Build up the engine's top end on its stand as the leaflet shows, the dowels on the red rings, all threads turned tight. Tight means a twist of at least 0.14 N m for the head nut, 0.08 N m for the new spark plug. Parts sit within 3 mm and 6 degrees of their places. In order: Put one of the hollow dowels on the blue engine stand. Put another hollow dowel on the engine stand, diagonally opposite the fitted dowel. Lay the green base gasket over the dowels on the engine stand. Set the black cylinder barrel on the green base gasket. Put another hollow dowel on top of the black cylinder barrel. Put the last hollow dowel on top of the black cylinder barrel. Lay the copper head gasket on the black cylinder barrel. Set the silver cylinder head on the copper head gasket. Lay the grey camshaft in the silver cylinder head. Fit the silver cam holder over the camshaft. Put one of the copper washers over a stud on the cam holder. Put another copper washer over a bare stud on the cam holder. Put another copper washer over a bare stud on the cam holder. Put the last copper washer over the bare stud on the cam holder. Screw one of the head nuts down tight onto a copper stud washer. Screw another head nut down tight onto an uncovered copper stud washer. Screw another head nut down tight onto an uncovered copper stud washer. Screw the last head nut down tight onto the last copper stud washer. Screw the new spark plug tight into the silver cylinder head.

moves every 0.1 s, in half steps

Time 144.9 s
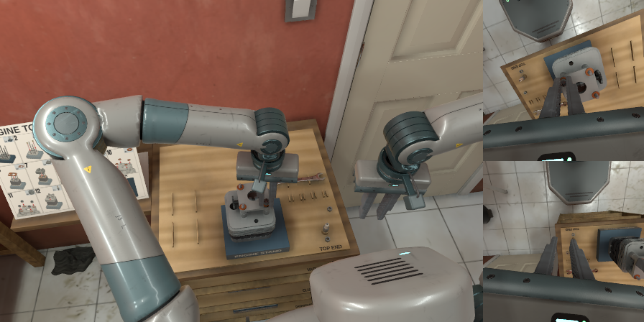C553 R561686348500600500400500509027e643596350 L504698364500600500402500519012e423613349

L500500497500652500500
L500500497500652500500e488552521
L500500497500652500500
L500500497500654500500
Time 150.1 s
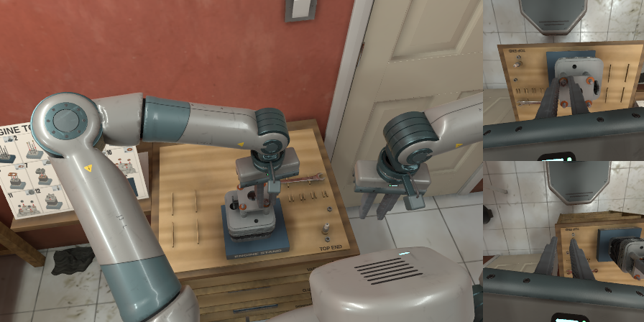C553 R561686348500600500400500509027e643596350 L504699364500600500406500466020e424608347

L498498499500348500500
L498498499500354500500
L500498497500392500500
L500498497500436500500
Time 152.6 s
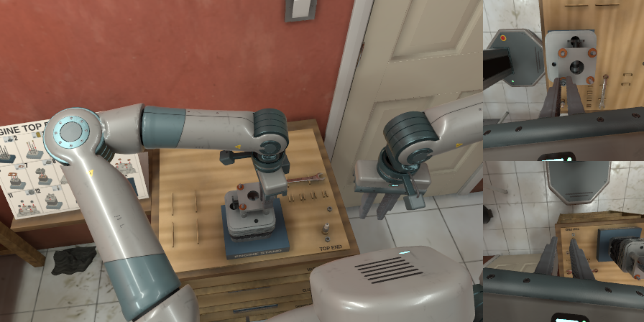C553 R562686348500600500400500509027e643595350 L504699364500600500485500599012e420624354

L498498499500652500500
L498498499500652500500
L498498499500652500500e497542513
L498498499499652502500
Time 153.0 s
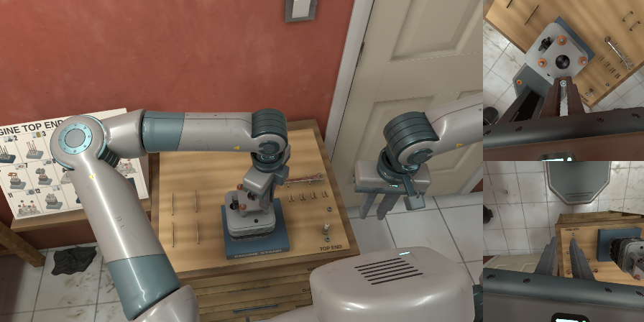C553 R561686348500600500400500509027e643596350 L504699364500600500561500579012e420631356

L498498499500652500500
L498498499500652500500e503540513
L498498499500652500500
L498498499500652500500
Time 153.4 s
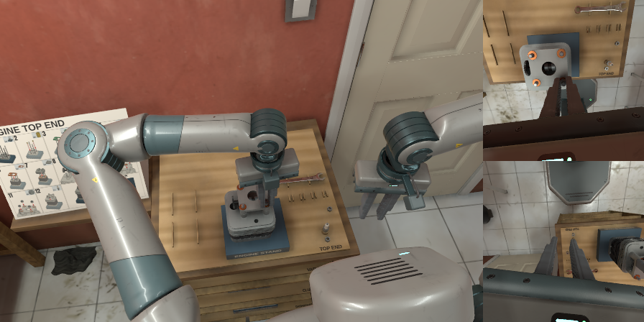C553 R561686348500600500400500509027e643596350 L504699364500600500599500511012e420637358

L498498499500652500500e505540512
L498498499502652501500
L498498499502646501500
L498498499500608500500
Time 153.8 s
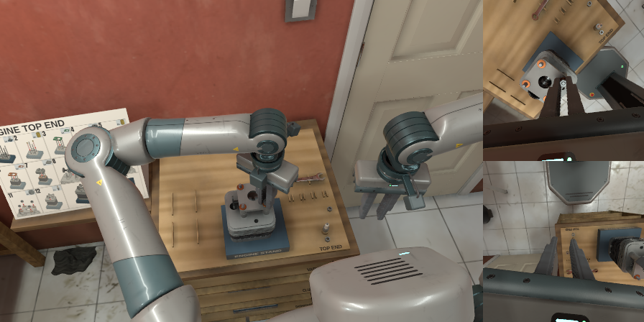C553 R561686348500600500400500509027e643596350 L504699364500600500583500444012e420644360

L500498497500564500500
hold
hold
hold
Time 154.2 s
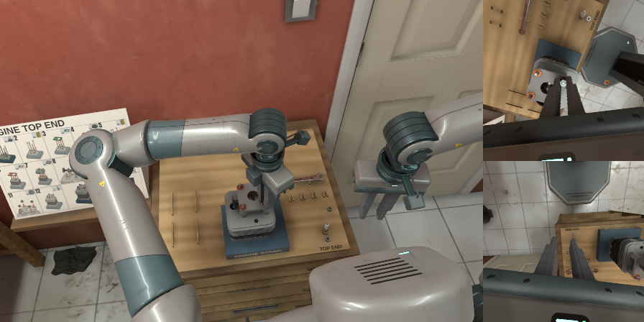C553 R561686348500600500400500509027e643596350 L504699364500600500557500418012e421646360

hold
L500498497500500500510
L500498497500500500508
hold
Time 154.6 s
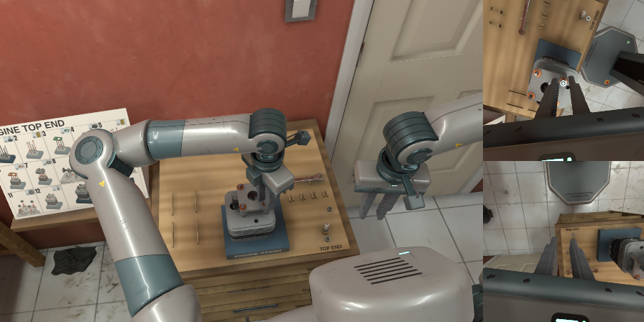C553 R561686348500600500400500509027e643596350 L504699364500600500557500418021e421646360

hold
L498498499500494500500
L498498499500456500500e501484496
L498498499500412500500
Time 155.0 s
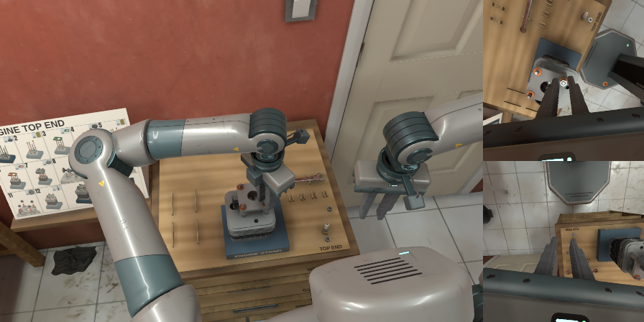C553 R561686348500600500400500509027e643596350 L504699364500600500565500424020e421645360

L500498497502376501500
L500498497500358500500e496464489
L500498497500352500500
L501498498500348500500
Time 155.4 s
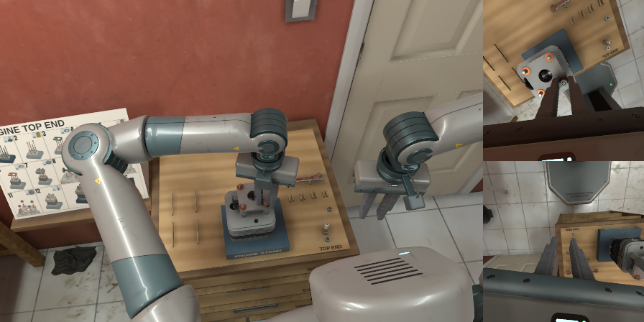C553 R561686348500600500400500509027e643596350 L504699364500600500599500486020e420640359

L501498498500348500500e499462489
L500500497500348500500
L500498497501348498500
L500498497501348498500e497460485
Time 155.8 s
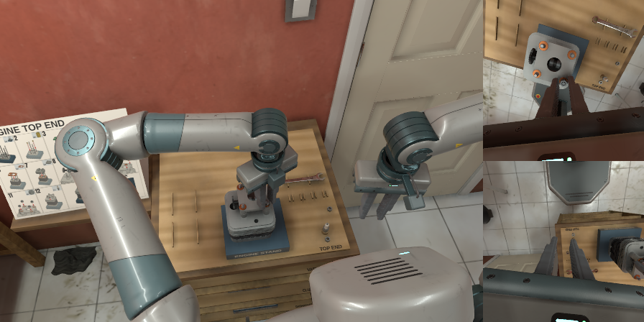C553 R561686348500600500400500509027e643596350 L504699364500600500578500562020e420634357

L500498497500348500500
L498498499500348500500
L498498499500348500500e503458484
L498498499500348500500
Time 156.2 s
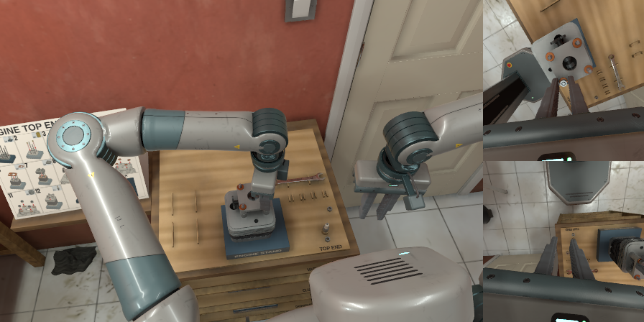C553 R561686348500600500400500509027e643596350 L504699364500600500510500600020e420628355

L500498497500348500500
L500498497500348500500e506456484
L500498497500348500500
L500498497502348501500
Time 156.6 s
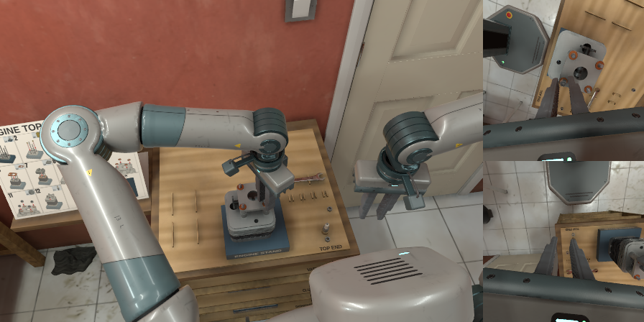C553 R561686348500600500400500509027e643596350 L504699364500600499435500576020e421621352

L500498497502348501500e513452482
L500498497502348501500
L498498499500348500500
L498498499501348498500e514450477
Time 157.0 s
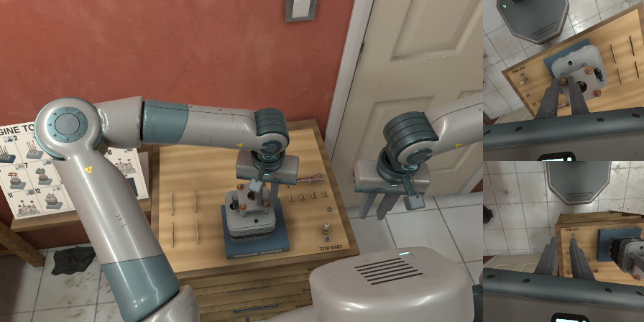C553 R561686348500600500400500509027e643596350 L504699364500600500400500506020e423613349

L500498500501346498500
L500498497500348500500
L500498497500348500500
L500498497500356500500e526448475
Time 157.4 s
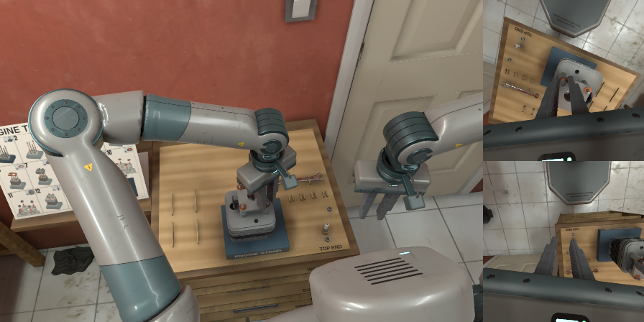C553 R561686348500600500400500509027e643595350 L504699364500600500420500440020e425605345

L498498499502392501500
L498498499500436500500
hold
L500498500500490500480
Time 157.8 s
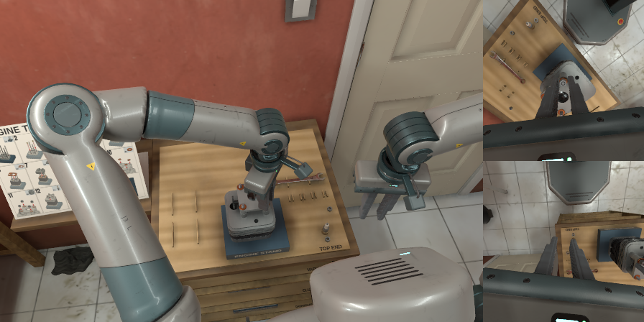C553 R561686348500600500400500509027e643596350 L504699364500600500456500410020e428600343

hold
L500498497
hold
L500498497500508500500
L500498497500544500500
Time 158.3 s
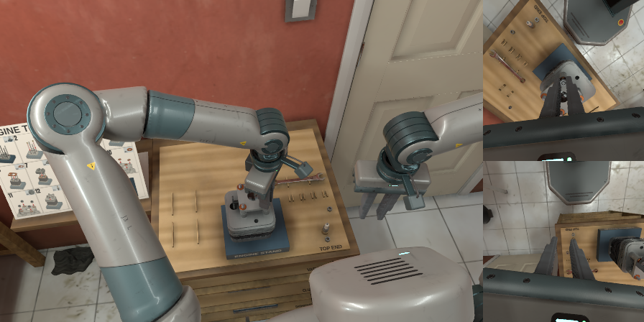C553 R561686348500600500400500509027e643596350 L504699364500600500456500410012e428600343

L500498497500588500500
L500500497500624500500
L500500497500642500500e478554526
L500500497500648500500
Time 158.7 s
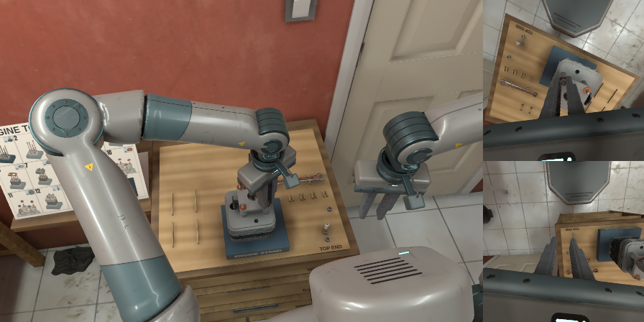C553 R561686348500600500400500509027e643596350 L504699364500600500417500445012e425606346

L500498497500650500500
L500498497500652500500
L500498497500652500500e484554523
L500500497500652500500
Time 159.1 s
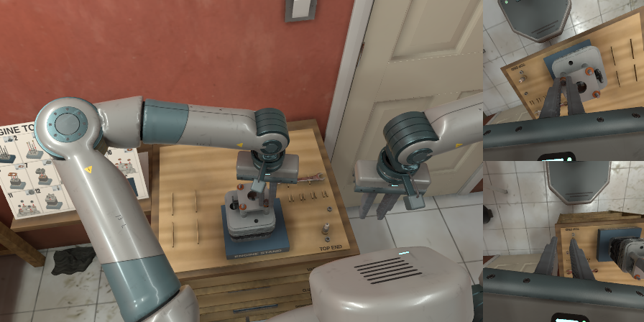C553 R561686348500600500400500509027e643596350 L504699364500600500402500521012e422614349

L498500496500652500500
L498500496500652500500e489550519
L498500496500652500500
L498500496500652500500
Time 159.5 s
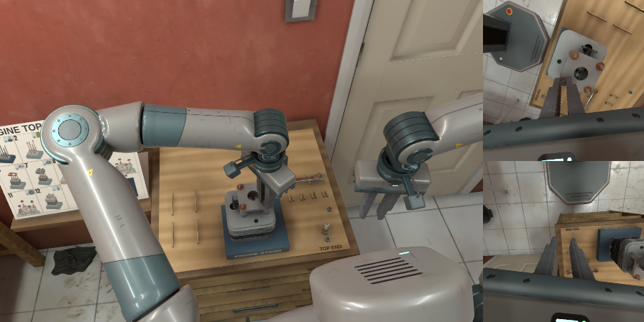C553 R562686348500600500400500509027e643596350 L504699364500600500447500585012e421621352

L498500496500652500500e492546516
L497500497500652500500
L497498497500652500500
L498498499500652500500e498542514
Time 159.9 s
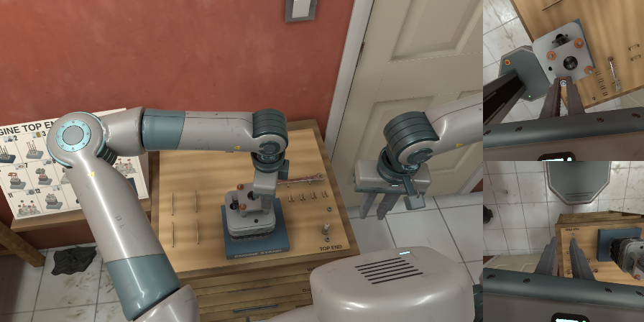C553 R562686348500600500400500509027e643596350 L504699364500600500515500599012e420628355

L498498499499652502500
L498498499500652500500
L498498499500652500500
L498500499500652500500e503540513
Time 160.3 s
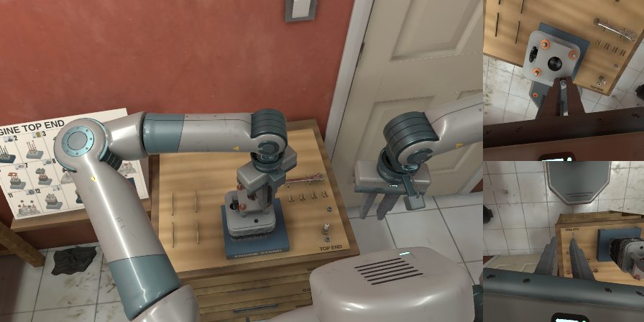C553 R561686348500600500400500509027e643596350 L504699364500600500587500549012e420635357

L498500499500652500500
L498500499500652500500
L498500499500652500500
L498498499500652500500e505542512
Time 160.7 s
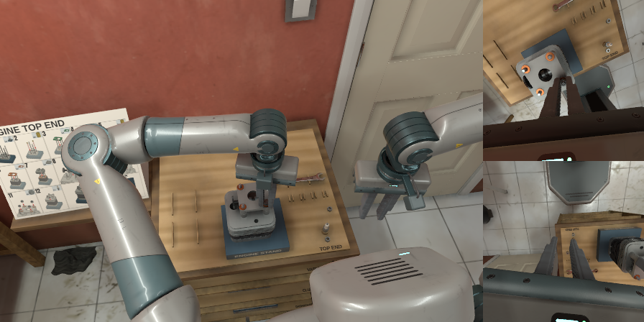C553 R561686348500600500400500509027e643596350 L504699364500600500598500481012e420641359

L498498499500646500500
L498498499500608500500
L498498499500564500500
hold
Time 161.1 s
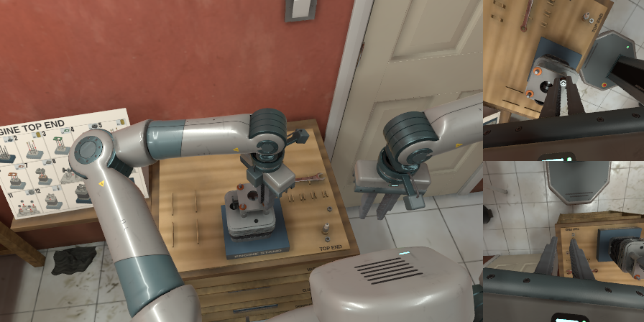C553 R561686348500600500400500509027e643596350 L504699364500600500560500420012e421646360

hold
hold
hold
L501498498500500500510
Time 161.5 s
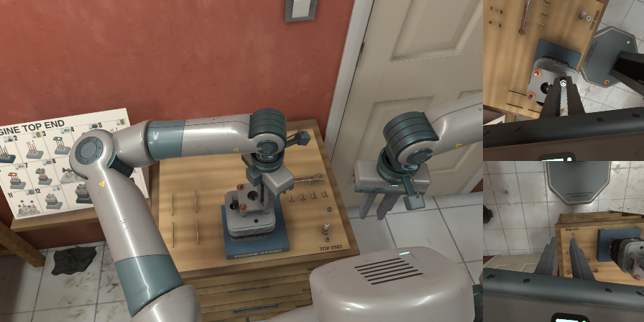C553 R561686348500600500400500509027e643596350 L504699364500600500557500418012e421646360

L501498498500500500508
hold
hold
L500500497502494501500
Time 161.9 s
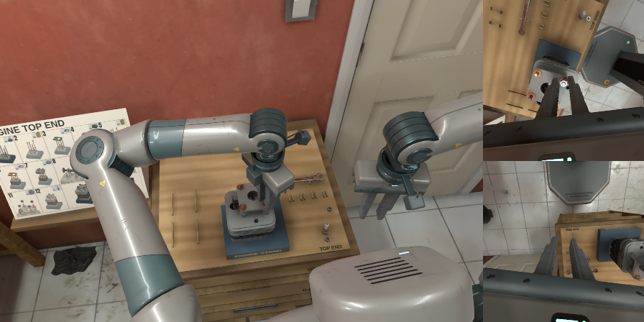C553 R561686348500600500400500509027e643596350 L504699364500600499557500418020e421646360

L500500497502456501500e495486496
L500498497500412500500
L498498499500376500500
L500498497501358498500e492464488
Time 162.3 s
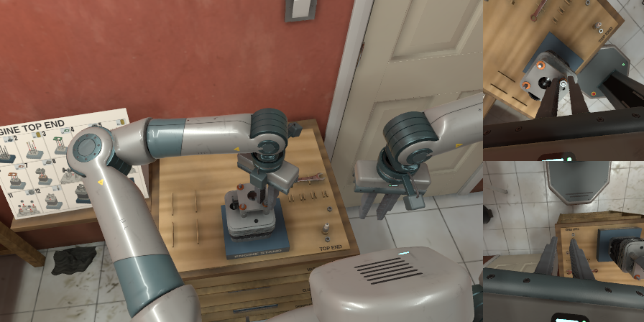C553 R561686348500600500400500509027e643596350 L504699364500600500586500449020e421643360

L498498499500352500500
L500498497500350500500
L500498497500348500500e495462488
L500498497500348500500
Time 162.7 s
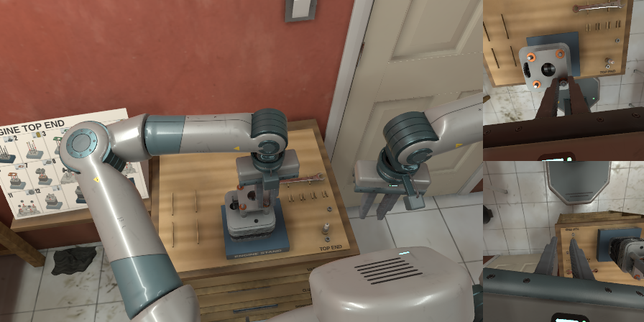C553 R561686348500600500400500509027e643595350 L504699364500600500597500526020e420638358

L500498497501348498500
L500498497500348500500e499460486
L500498497500348500500
L500498497500348500500
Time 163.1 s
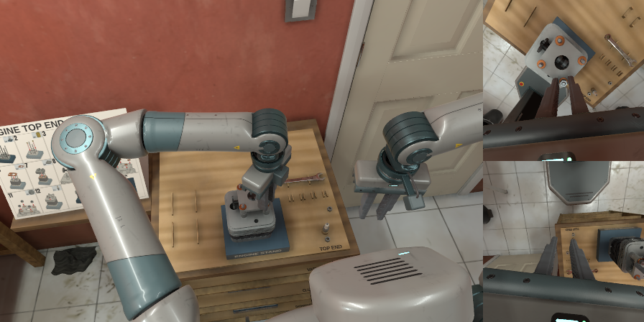C553 R561686348500600500400500509027e643596350 L504699364500600500548500588020e420631356

L500498497500348500500e500458484
L498498499500348500500
L498498499500348500500
L500498497502348501500
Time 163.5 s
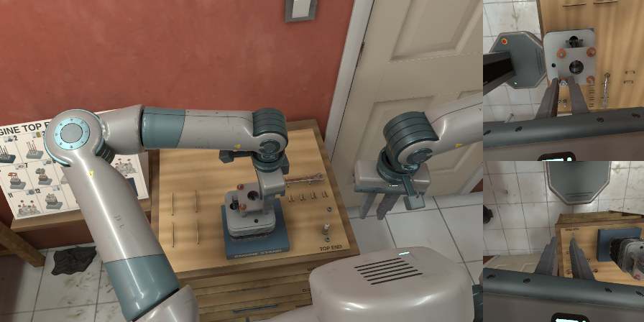C553 R561686348500600500400500509027e643596350 L504699364500600499470501595020e420625353

L500498497502348501500e507454482
L500498497502348501500
L501498498501346498500
L500498497501346498500e510452479
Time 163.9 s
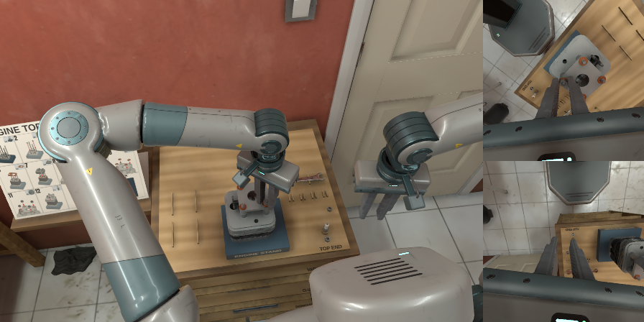C553 R561686348500600500400500509027e643596350 L504699364500600500410500544020e422618351

L498498499500348500500
L498498499500348500500
L498498499500348500500
L500498497500348500500e522446477
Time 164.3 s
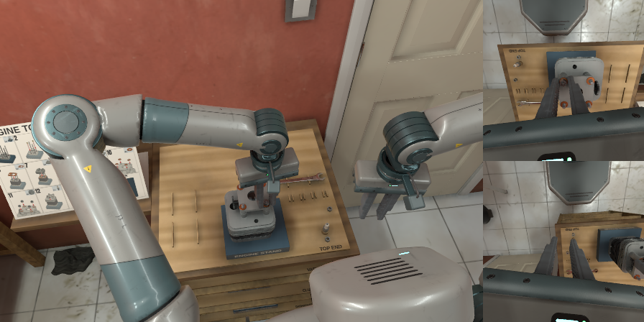C553 R561686348500600500400500509027e643596350 L504699364500600500403500476020e423610348

L500498497502348501500
L500498497502356501500
L500498497500392500500
L498498499500436500500
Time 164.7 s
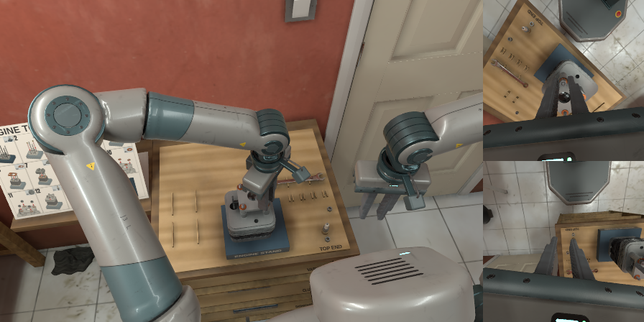C553 R562686348500600500400500509027e643596350 L504699364500600500450500413020e427602344

hold
L498498499500490500480
hold
L500498497
hold
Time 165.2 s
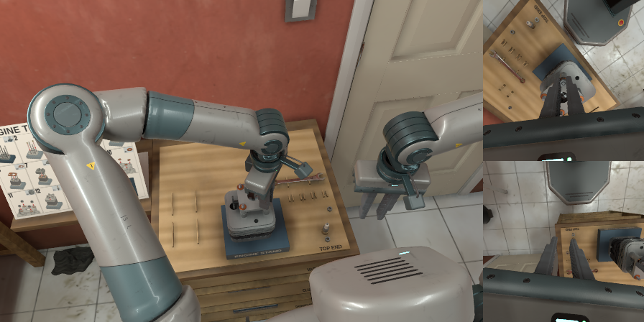C553 R561686348500600500400500509027e643596350 L504699364500600500457500410012e427601343

L500498497500508500500
L500498497500546500500
L500498497500588500500
L500498497500624500500e481548523
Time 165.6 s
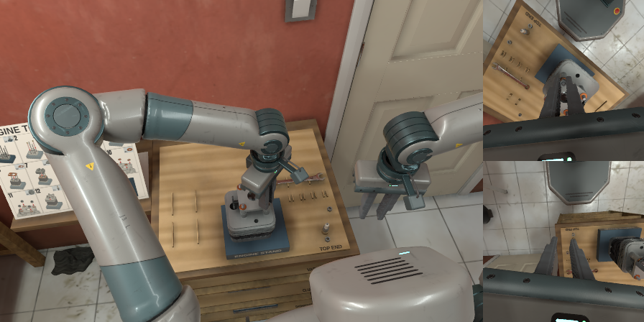C553 R561686348500600500400500509027e643596350 L504699364500600500435500424012e426603344

L500498497500642500500
L500498497500648500500
L500498497500650500500e482554524
L500498497500652500500
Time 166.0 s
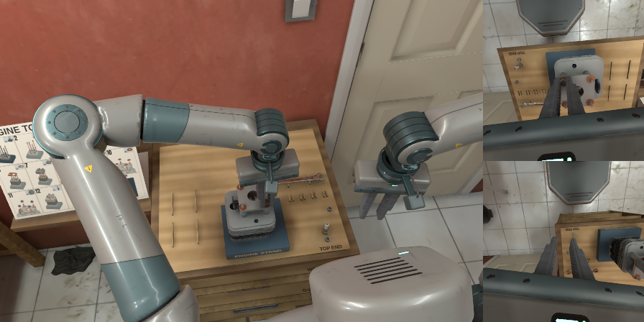C553 R561686348500600500400500509027e643596350 L504699364500600500400500491012e423611348

L500498497500652500500
L500498497500652500500e486552523
L500498497500652500500
L500498497500652500500e489548519
